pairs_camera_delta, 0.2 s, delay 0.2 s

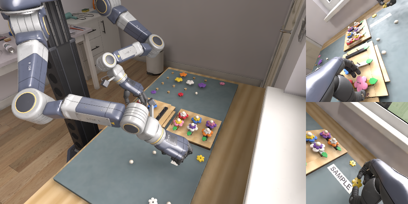R 79 184 681, 7 69 72, 99 6 -16, 11, tips 18 29 106, 18 64 108, 6 44 66, -10 41 60, -21 41 54. L -81 17 918, 3 79 62, -98 -9 17, 41, tips 15 -19 124, 24 -74 126, 6 -74 125, -10 -43 56, -22 -42 51. Base. Camera 614, -3 -80 -60

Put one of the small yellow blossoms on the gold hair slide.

R: position x=-37 y=-52 z=+45 rotation rx=+0.3 ry=-1.7 rz=-1.5 grip=-11 thumb thumb_x=+0 thumb_y=+4 thumb_z=-1 index index_x=+1 index_y=-5 index_z=-1 middle middle_x=+0 middle_y=+0 middle_z=-2 ring ring_x=-1 ring_y=+1 ring_z=-2 little little_x=+0 little_y=+1 little_z=-1 | L: position x=+52 y=-40 z=+7 rotation rx=+0.1 ry=+6.9 rz=+5.2 grip=+8 thumb thumb_x=+0 thumb_y=+3 thumb_z=+0 index index_x=+0 index_y=-5 index_z=+0 middle middle_x=+0 middle_y=-4 middle_z=+0 ring ring_x=+0 ring_y=+1 ring_z=+6 little little_x=+0 little_y=+2 little_z=+5 | base forward=+0 left=+0 turn_left=+0.0
